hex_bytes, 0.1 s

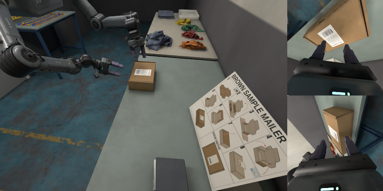R -157 491 757, 90 40 15, -41 91 5, 60. L -22 449 851, 24 93 -27, 79 -3 61, 58. Base. Camera 1394, 0 69 73, 100 0 0

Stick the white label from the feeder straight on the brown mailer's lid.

done
